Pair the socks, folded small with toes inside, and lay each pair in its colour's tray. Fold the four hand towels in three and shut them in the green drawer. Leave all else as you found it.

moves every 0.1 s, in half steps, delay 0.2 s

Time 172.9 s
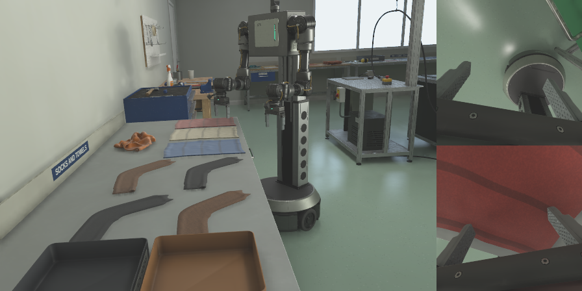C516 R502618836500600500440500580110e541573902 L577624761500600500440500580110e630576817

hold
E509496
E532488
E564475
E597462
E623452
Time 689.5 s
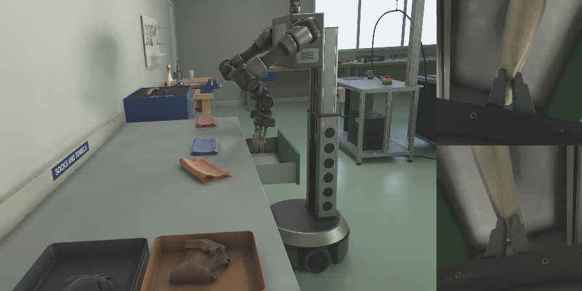C516 R553636783484598493401483498009e515542819 L555635740484599506599515502011e531542687

R492538501501500508500e523538525 L490538501499498508500e526530487
R490538501501500508500e524534523 L490538499499498508500e532536482
R492538499501500508500e524534523 L492538497499500510500e528532485
R494536499501500508500e520526516 L492536499499500510500e519522496
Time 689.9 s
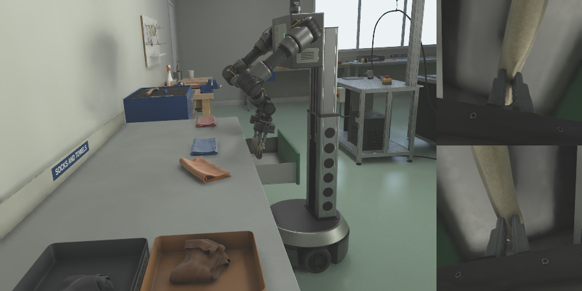C516 R552644783479598494402478497009e521551824 L553644740479598505598521503011e535548685

R494534499e513516510 L494534501e519520494
R492534501e513514514 L492534501e523522491
R494534501e514518518 L494534499e519518494
R494532499502500500500e515516512 L494532499498500502500
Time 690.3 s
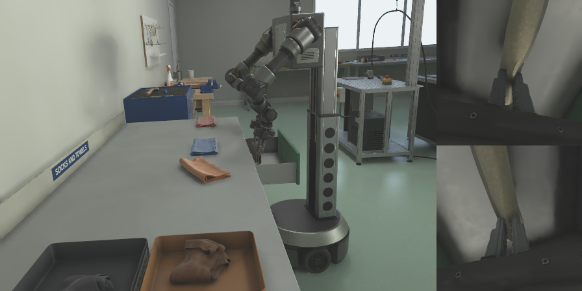C516 R550651783474597495403474497009e525556827 L552651740475597504597525502011e540554684

R496530500e513514506 L496530500
R498530500e513514506 L498528500e516516502
R508530501500502498500e517518510 L504528500498500498500e525522493
R514528502501502494500e517516508 L514528500499498494500
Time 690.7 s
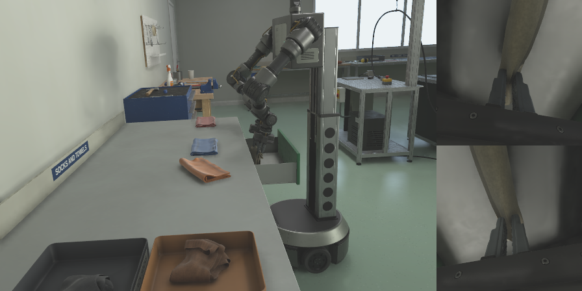C516 R549657783475597496403474497009e527559830 L551657740475597503597525502011e543557684

R526526501503500494500 L524526499499498494500
R532524502503500494500 L534526500499500494500
R538524502503500492500 L538526500499500494500
R536524502501500492500 L538524500499500492500
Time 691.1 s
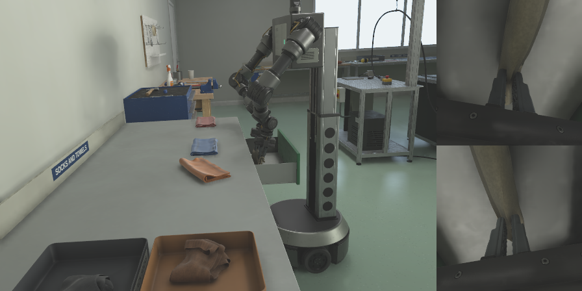C516 R552663783477597497403477497009e531562831 L553663740478598502598522503011e547561684

R534526502501500490500 L534524502499500490500
R534526502501500488500 L532524502499500488500
R530524501502500486500e525520509 L532526500498500486500
R532524502502500484500e525520511 L530524499498500486500
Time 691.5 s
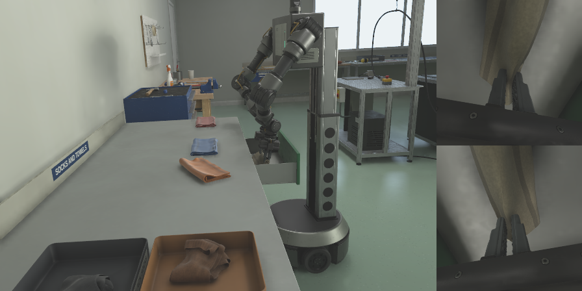C516 R560669783484599498401484497009e535566830 L561669740484599501599516502011e551565685

R530524503504500484500 L530524501498500486500
R528522501502500486500 L528522499500500486500
R518514500 L520514498499500490500
hold
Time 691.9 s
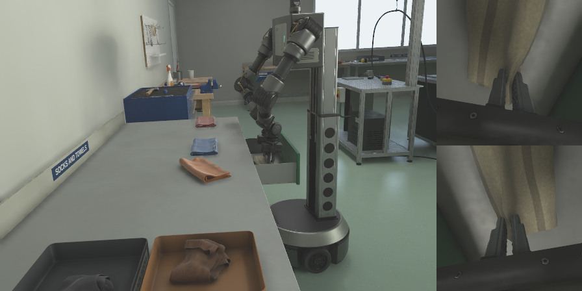C516 R566673784493600500400493497009e539569831 L567673740493600500600507502010e554568688

hold
hold
R502506500502502498500 L500506500
R502512500 L500512502
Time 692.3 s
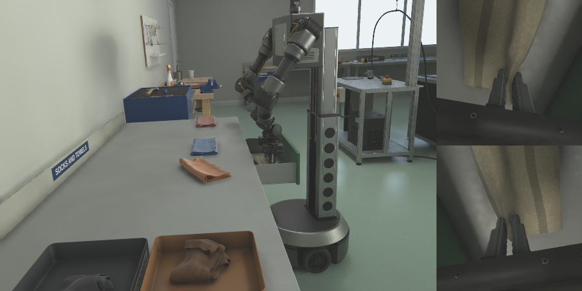C516 R568675784496600500400496497009e540570830 L569675740497600500600503502010e555569689

R504514500 L500514502
R502514500 L500514502
hold
R500504500
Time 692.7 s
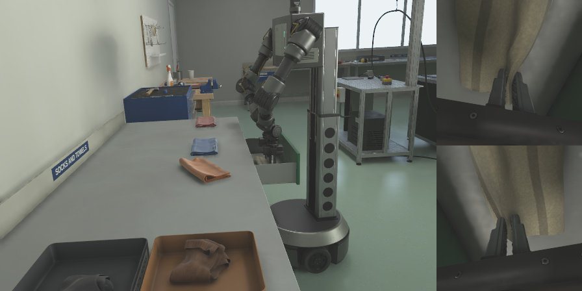C516 R568677784497600501400497498009e542571829 L569677740497600500600503502010e555569690

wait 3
L500502498
hold
R500502500
L500502500
hold
R504502500500500498510 L502502500500500500510
R508502501500500498509 L506502499500500500509
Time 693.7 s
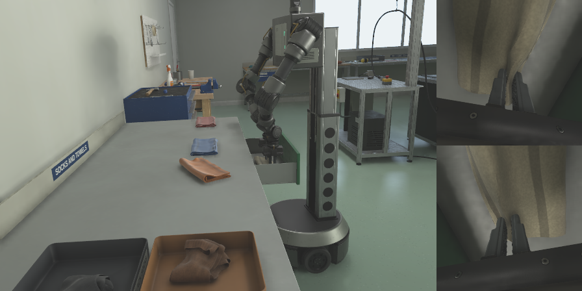C516 R568678784497600501400497498009e542571829 L569678740497600500600503502010e556570690

R510502501500500500518 L510502499500500500517
R512502501 L510500499
R512502501500500500518 L512500501500500500517
R514502500 L512502501
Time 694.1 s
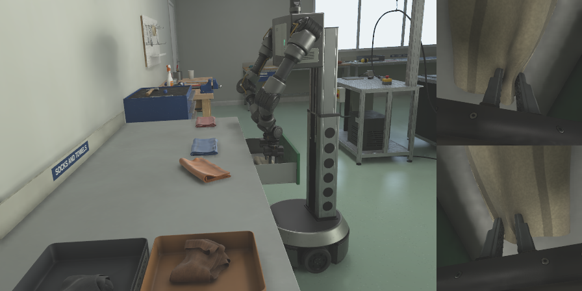C516 R569678784497600501400497498018e543572829 L570678740496600500600504502020e556570690

R512502499500500500510 L512502501500500498509
R512502499 L512500501
R508500501 L508500501
hold
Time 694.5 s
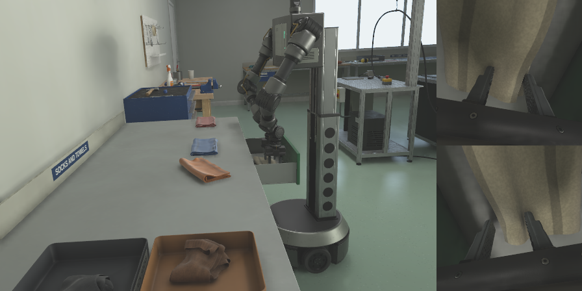C516 R572678784497600501400497498046e544573829 L573679740497600500600503502045e557571690

hold
hold
R498486500 L500486500
R498474500 L500472500
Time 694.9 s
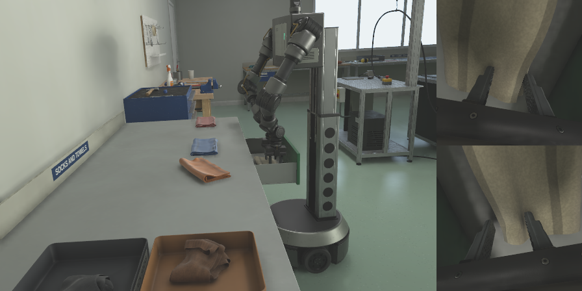C516 R573678784497600501400497498046e544573829 L573678740497600500600503502045e558571690

R494464497 L498462500500500502500
R494460499498502500500 L496460498
R494456501496500500500 L496456498502500500500
R494454503496500500500e478484518 L494452497
